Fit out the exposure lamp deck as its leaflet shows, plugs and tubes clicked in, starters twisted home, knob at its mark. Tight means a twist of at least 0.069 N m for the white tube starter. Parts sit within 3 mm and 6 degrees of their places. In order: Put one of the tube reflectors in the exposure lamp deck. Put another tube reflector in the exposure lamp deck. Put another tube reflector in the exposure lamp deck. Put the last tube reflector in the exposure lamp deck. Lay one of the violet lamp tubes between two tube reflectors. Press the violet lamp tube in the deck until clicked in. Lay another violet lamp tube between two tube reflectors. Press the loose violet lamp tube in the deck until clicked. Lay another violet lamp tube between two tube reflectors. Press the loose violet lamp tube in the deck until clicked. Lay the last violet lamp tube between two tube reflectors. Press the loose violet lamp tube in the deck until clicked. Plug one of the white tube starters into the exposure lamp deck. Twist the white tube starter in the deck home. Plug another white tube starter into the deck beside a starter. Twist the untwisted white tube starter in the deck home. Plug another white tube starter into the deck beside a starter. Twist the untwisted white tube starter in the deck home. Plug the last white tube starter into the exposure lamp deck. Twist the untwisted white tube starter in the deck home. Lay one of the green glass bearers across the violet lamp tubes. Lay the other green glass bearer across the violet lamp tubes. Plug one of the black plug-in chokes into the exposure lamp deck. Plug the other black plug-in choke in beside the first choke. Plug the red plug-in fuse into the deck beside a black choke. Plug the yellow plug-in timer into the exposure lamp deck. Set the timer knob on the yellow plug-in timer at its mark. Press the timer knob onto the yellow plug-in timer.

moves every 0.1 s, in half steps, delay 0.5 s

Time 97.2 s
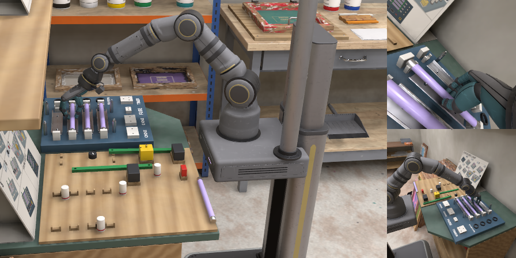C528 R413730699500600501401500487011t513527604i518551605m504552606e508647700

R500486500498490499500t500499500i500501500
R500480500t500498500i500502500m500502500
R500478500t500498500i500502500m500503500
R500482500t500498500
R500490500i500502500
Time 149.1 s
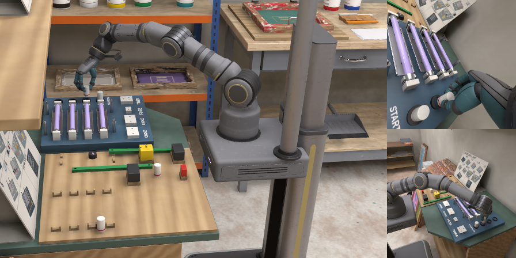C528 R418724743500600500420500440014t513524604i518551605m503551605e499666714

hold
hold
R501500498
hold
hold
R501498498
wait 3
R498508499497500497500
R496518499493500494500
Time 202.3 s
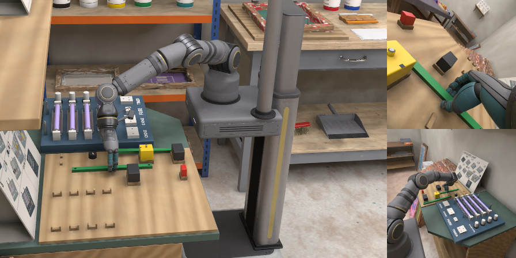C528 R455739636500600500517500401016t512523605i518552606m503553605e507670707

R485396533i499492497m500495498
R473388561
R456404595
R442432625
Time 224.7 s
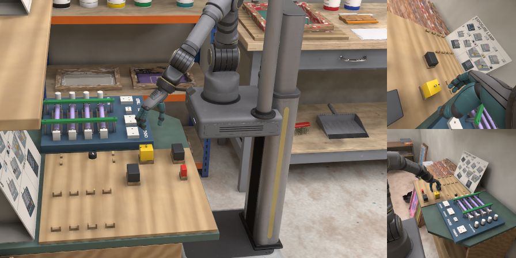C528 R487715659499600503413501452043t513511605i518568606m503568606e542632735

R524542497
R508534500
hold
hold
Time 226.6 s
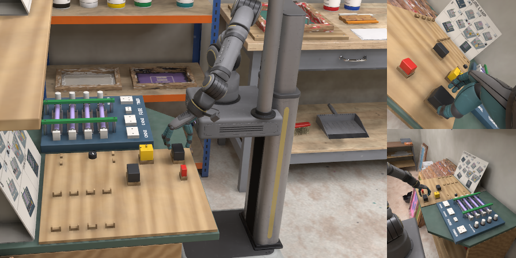C528 R504731655500600500402500482043t513511605i518568606m503568606e554640723

hold
R497500501t500504500i500497500m500497500
R497502501t500506500i500492500m500491500
Rt500506500i500489500m500489500
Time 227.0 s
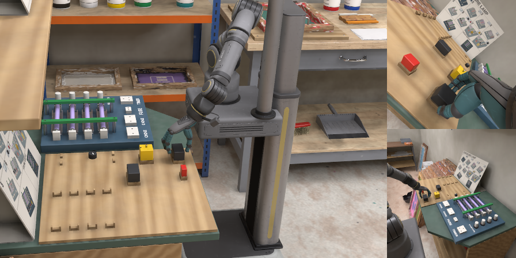C528 R504733655500600500402500482043t513511605i518568606m503568606e554641721

Rt500505500i500494500m500494500
Rt500501499m500499499
R499496502t501519496i499489497m500494498
R499478502t503535487i499478492m501488496
R497456501t505545477i499470486m501483493
R491424503
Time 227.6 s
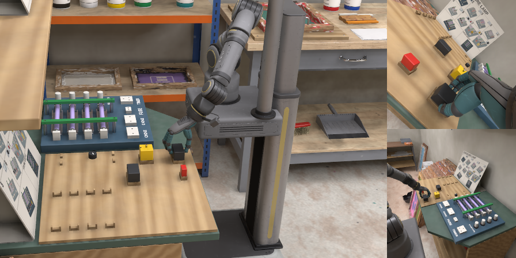C528 R504733655500600500402500482032t513516605i518561606m503561606e554641721

R479402508t506544476i499469486m500481492
R445394521t505542478i500470487m500482493
R412400535t504537483i500474490m501485494
R376430554t503532487i500478492m501488496
R355460570t502525492i500482495m501490497
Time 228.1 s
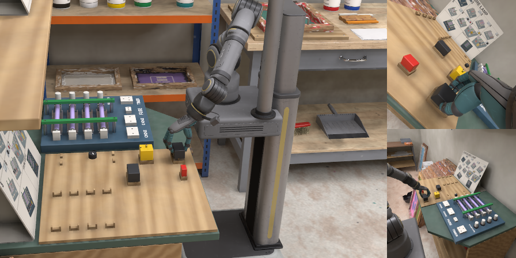C528 R504731655500600500402500482027t513519604i518559605m504559605e554640723

R349484583t501521494i500486496m500492498
R348494593t501518495i500488497m500493498
R353496601t500516496i500489497
R359498611
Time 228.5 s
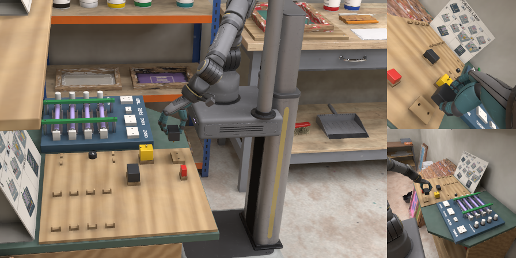C528 R497716657500600500402500482027t513519605i517559605m503559605e548634731

R368498616t501521494i500485496m501491497
R377496619t503530490i500480494m501488496
R390496619t504536485i499476491m501486495
R402498614t504538484i499476491
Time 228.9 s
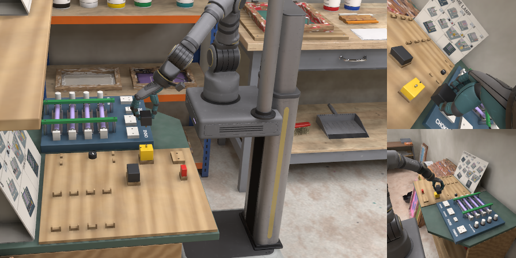C528 R471711671501600500402501482028t513518605i517559605m503559606e539632736

R417498606t504537485
R430498598t503535486i500477492
R444496587t503531488i498481493m500488495
R454496574t502525492i498485496m500491497
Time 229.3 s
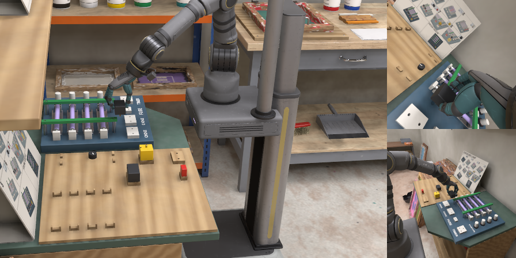C528 R450711689501600500402501482028t513518605i518558605m503559606e532631739

R469496551t502521494i500487496m500492497
Rt502518495i500489497m500493497
Rt501516496i500490497m500494498
hold
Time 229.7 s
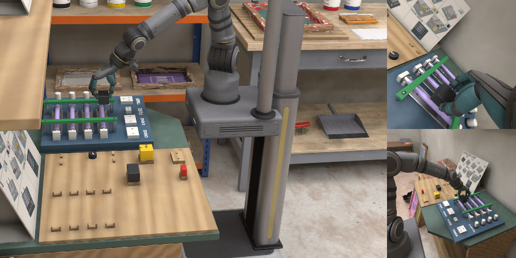C528 R437711706500600500402500482028t512518605i518558605m504559606e527631742

Rt502523494i499486496m500492497
Rt503533488i499479493m501488496
Rt505541481i499474489m501485494 B498503500
Ri499473489 B492511500
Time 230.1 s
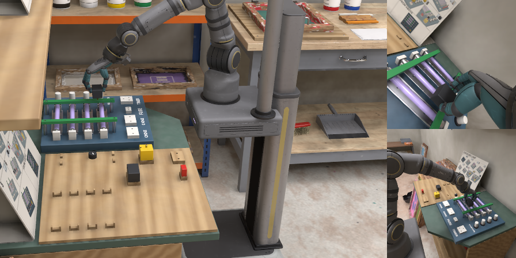C528 R432711713500600500402500482028t513518605i518558606m503559606e525631743

Rm500484494 B483523500
Rt504539482m501485494 B474534500
Rt502535486i502476492m501487496 B467543500
Rt501530489i502480493m501489496 B464548499
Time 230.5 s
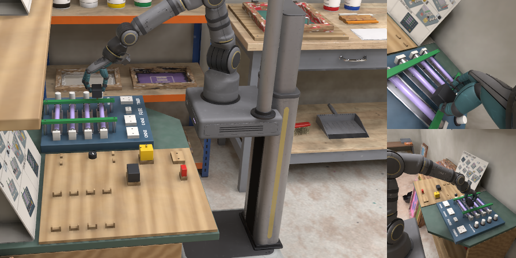C528 R432711714500600500402500482028t513518605i518558605m503559605e525631743

Rt501526492i501483495m500490497 B463549499
Rt501521494i499487496m500491497 B466545500
Rt501517496i499489498m500493498 B470539500
Rt501515497i499491498m500494498 B477530500
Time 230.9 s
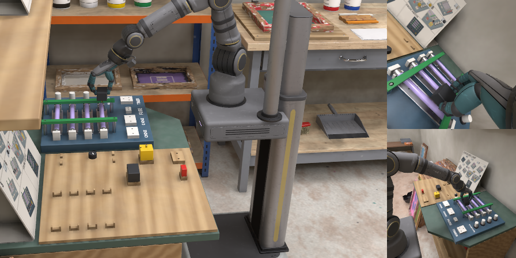C528 R441711705500600500402500482027t514518605i516558605m503558605e537631732

Rt500514497i499492498 B485519500
Rt501515497
Rt501521495i499488497m500492498
Rt503529490i499483494m500489496
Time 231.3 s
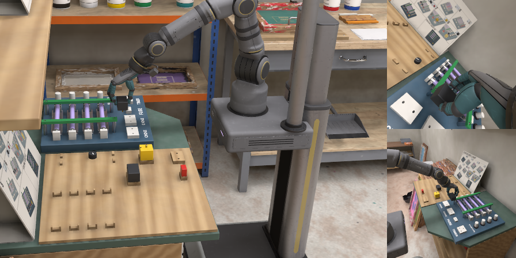C528 R458711690500600500402500482028t513518605i519558606m503559606e551631720

Rt503533488i499480493m501488495
Rt503532488m501488495
hold
Rt503530490i500481494m500489496
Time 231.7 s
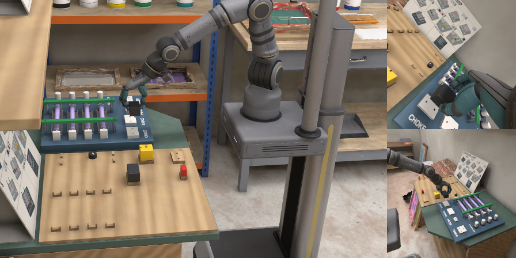C528 R466711683500600500402500482029t513517605i518558606m503559606e559631713

Rt502527491i500483495m500490496
Rt502525493i500485496m500491497
Rt501521494i500487496m500492497
Rt501518495i500489497m500493497
